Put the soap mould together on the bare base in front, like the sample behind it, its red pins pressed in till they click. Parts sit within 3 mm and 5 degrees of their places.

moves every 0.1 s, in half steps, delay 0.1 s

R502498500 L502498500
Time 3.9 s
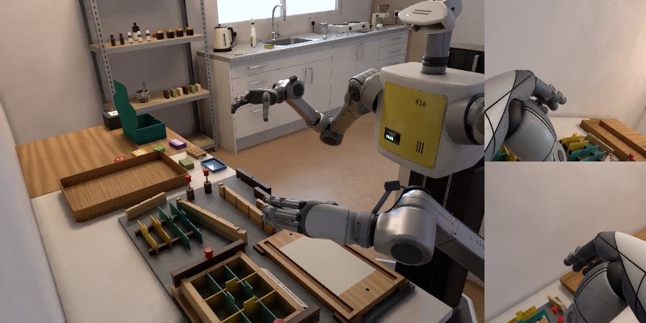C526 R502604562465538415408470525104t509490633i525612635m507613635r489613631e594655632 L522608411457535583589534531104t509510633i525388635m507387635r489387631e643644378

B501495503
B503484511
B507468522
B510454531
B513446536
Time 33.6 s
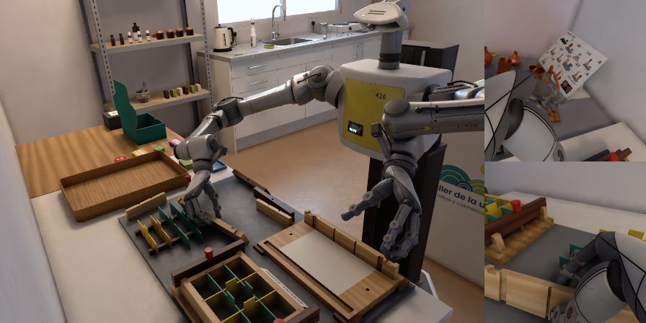C526 R469656475543582462433501426023t515531634i525570635m507569635r489569632e481614599 L554609390424557469462500593104t509510633i525388635m506387635r489387631e653553394

Rt501504500i500495500m500495500r500494500
Ri500495500m500495500r500494500
Rt500499500i500499500m500495500r500494500
Ri500501500m500495500r500494500
Rm500495500r500494500
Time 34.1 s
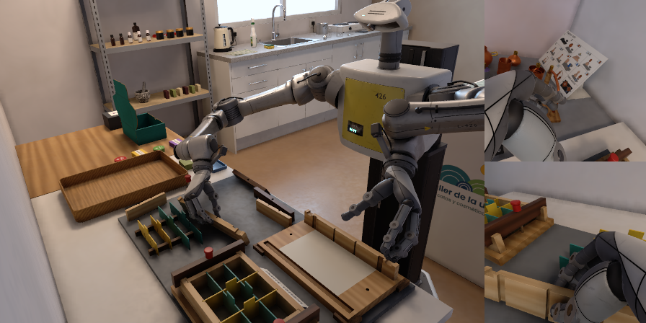C526 R469656475543582462433500426016t516532634i525567636m507562636r489560632e481614599 L554609390424557469462500593104t509510633i525388635m506387635r489387631e653553394

Rm500494500
Rt500505499i500497499m500499499r500500499
Rt501514497i499492498m499498498
Rt502521494i498489497m499497497r500501500
R500494500t502520494i498490497m499494497
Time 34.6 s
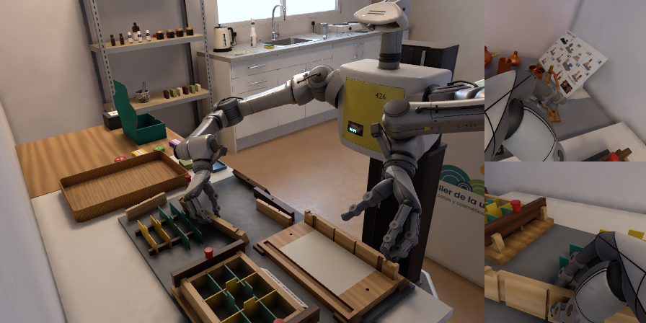C526 R469656475543582462433500426012t516535634i525564635m506561636r489558631e481614599 L554609390424557469462500593104t509510633i525388635m506387635r489387631e653553394

R500488500t502519494i499489497m500492497r500497500
R502478500t501518494i499489496r500495498
R502472502t501519494r500494497
R502474502t501519494i499491497 L502498502
R500484502t501520493r500496498
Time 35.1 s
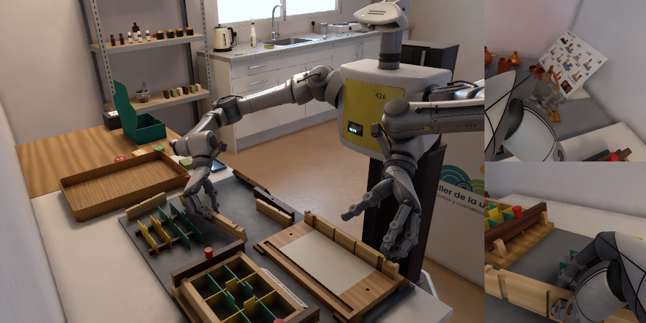C526 R469652475543582462433500426010t516534634i524562635m507559636r489557631e480612599 L554609390424557469462500593104t509510633i525388635m506387635r489387631e653553394

Rt501520493i499492497r500497499
Rt501520493
Rt501520493
R504486500t501520493
R506466497t501520493r500496498
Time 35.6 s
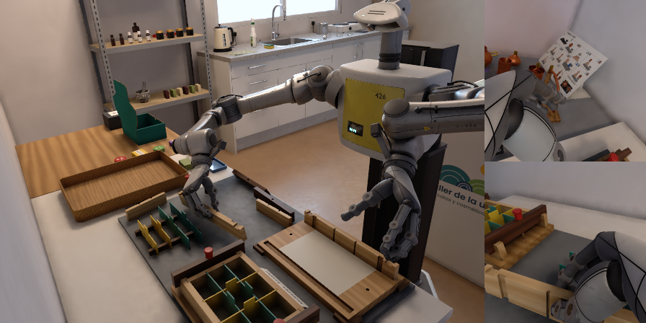C526 R469651475543582462433501426010t516535634i525562635m507559636r489557631e480611599 L553609390424557469462500593104t509510633i525388635m506387635r489387631e653553394

R522454482500502502500t501520493
R549456459498502504500t501520493
R569470439497504506500t501520493
R578484430497504506500t501520493
R580494428495506506500t500520493
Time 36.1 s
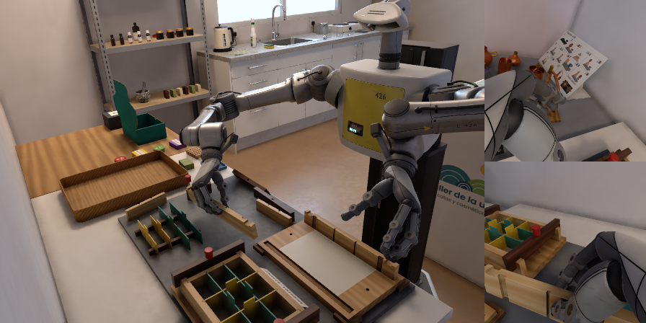C526 R483643462539583459431497428010t516534634i525562635m507559636r489557631e477606590 L554609390424557469462500593104t509510633i525388635m506387635r489387631e653553393

R580496430495506506500t500520493r500497499e500518424
R580496430495506508500t500520493
R580498430495504508500t500520493
R580498430497504506500t500520493r500496498
R580498430497506506500t500520493
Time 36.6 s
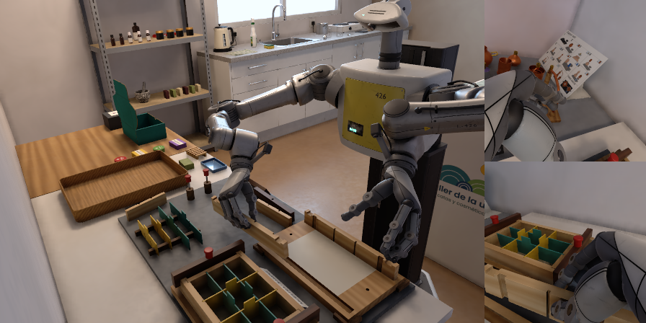C526 R501643445533583455428491431010t516534634i525562635m507559636r489557631e478611570 L554609390424557469462500593104t509510633i525388635m506387635r489387631e653553393

R580498430495506508500t500520493
R580496430495506508500t500520493
R580496430497506506500t500520493
R580496430497506506500t500520493e540520404
R575502434495504508500t500520493
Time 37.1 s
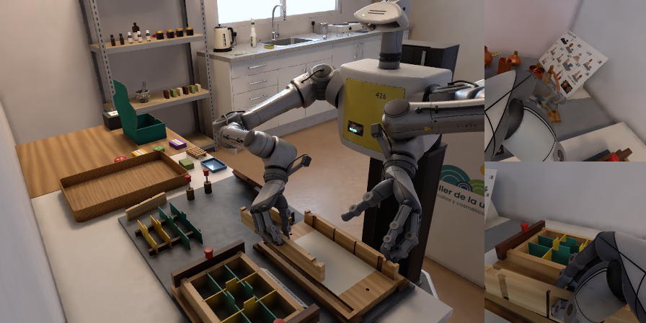C526 R521643426526583451425485435010t516534634i525562635m507559636r488557631e486616545 L554609389424557469462500593104t509510633i525388635m506387635r489387631e653553393

R569510441495504508500t500520493
R551518459t499520493
R524528480t499520493
R504524498t499520493r500497499
R497514506t499520493
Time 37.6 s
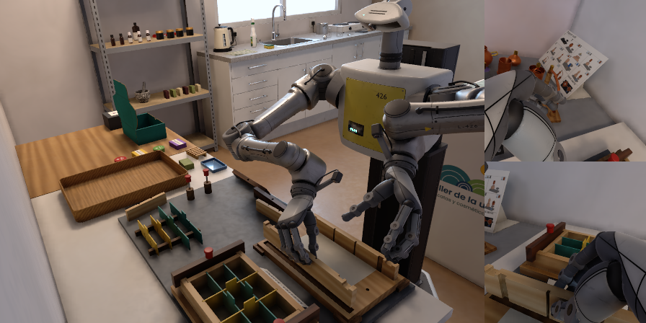C526 R532648416523583449425482437010t516534634i525562635m507559636r488557631e493620534 L554609389424557469462500593104t509510633i525388635m506387635r489387631e653553393

Rt499520493
Rt499520493
R502496502t499520493
R500498502t499520493
R500500502500502502500t499520493i499493498r501496498
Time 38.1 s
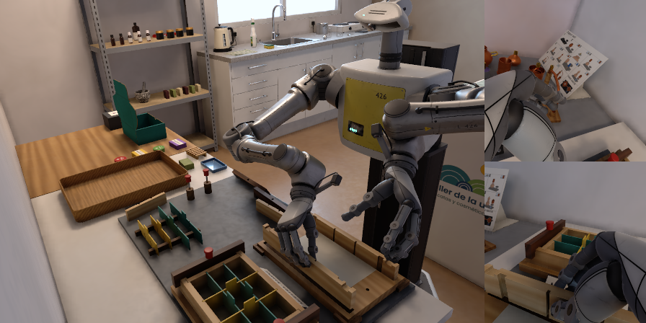C526 R531649416523583449425481437010t516534634i525562635m507559636r488557631e493620534 L554609389424557469462500593104t509510633i525388635m506387635r489387631e653553393

R498502502t499520493
R500502502t499520493
R500502502502500502500t498520493i499492497r500497499
R500504502t498520493
R502504502t498520493
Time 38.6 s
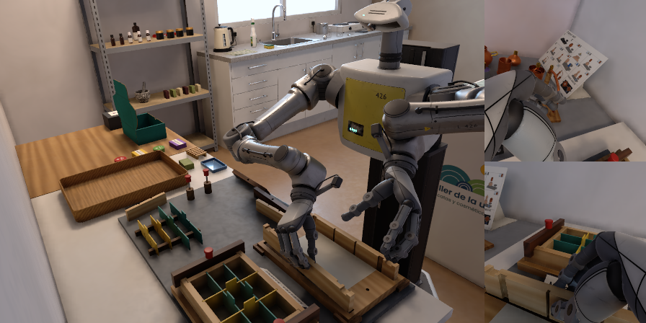C526 R531650416521584449425481437010t516534634i525562635m507559636r489557631e494620533 L554609389424557469462500593104t509510633i525388635m506387635r489387631e653553393

R502504504t498520493
R502502502t498520493r500496498
R502502500t498520493
R502502500498500498500t498520493
R502502502t498520493
